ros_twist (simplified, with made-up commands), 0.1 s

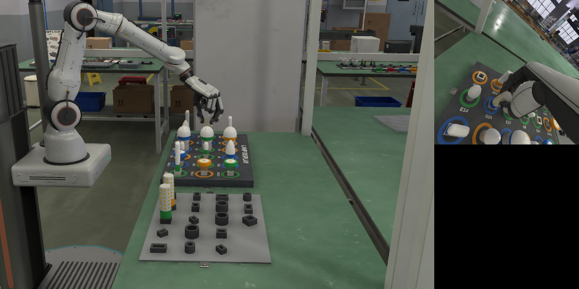R 584 265 131, 2 -2 -100, 99 -16 2, 21, tips 21 45 176, 35 86 178, 9 88 177, -15 61 80, -31 60 72. Base. Camera 679 -1632 662, -3 95 -32, 100 3 1

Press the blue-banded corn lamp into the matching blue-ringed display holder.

twist: {linear: {x: 0.000, y: 0.000, z: 0.000}, angular: {x: 0.00, y: 0.00, z: 0.00}}
gripper: {position: 0.006}
thumb: {thumb_x: 0.000, thumb_y: 0.000, thumb_z: 0.000}
index: {index_x: 0.000, index_y: 0.000, index_z: 0.000}
middle: {middle_x: 0.000, middle_y: 0.000, middle_z: 0.000}
ring: {ring_x: 0.000, ring_y: 0.000, ring_z: 0.000}
little: {little_x: 0.000, little_y: 0.000, little_z: 0.000}
cmd_vel: {linear: {x: 0.000, y: 0.000}, angular: {z: 0.00}}
